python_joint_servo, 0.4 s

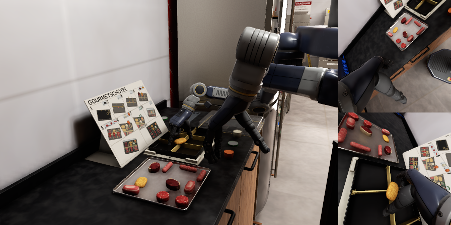R joints 86 49 -80 96 67 -69 -30, 460 -343 44, 0 0 -100, 87 50 0, 72, tips 15 -12 123, 15 106 124, 6 43 75, -10 40 66, -21 39 59. L joints -44 96 67 110 -88 -112 -99, 381 231 262, -30 22 -93, -76 53 37, 96, tips 15 12 123, 21 -106 124, 4 -106 125, -13 -107 122, -28 -104 102. Torso joints 670. Base. Camera 567 792 549, -5 -95 -31, -100 6 -3
right.servo_j([1.501, 0.852, -1.392, 1.671, 1.167, -1.203, -0.526])
right.gripper.move(0.072)
right.move_thumb(0.015, -0.012, 0.123)
right.move_index(0.015, 0.106, 0.124)
right.move_middle(0.006, 0.043, 0.075)
right.move_ring(-0.010, 0.040, 0.066)
right.move_little(-0.021, 0.039, 0.059)
left.servo_j([-0.776, 1.667, 1.163, 1.926, -1.535, -1.961, -1.725])
left.gripper.move(0.096)
left.move_thumb(0.015, 0.012, 0.123)
left.move_index(0.021, -0.106, 0.124)
left.move_middle(0.004, -0.106, 0.125)
left.move_ring(-0.013, -0.107, 0.122)
left.move_little(-0.028, -0.104, 0.102)
torso.move(0.670)
base.move(0.000, 0.000, 0.000)

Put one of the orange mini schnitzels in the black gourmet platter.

right.servo_j([1.517, 0.839, -1.391, 1.665, 1.192, -1.194, -0.571])
right.gripper.move(0.051)
right.move_thumb(0.015, 0.002, 0.124)
right.move_index(0.015, 0.091, 0.126)
right.move_middle(0.006, 0.043, 0.074)
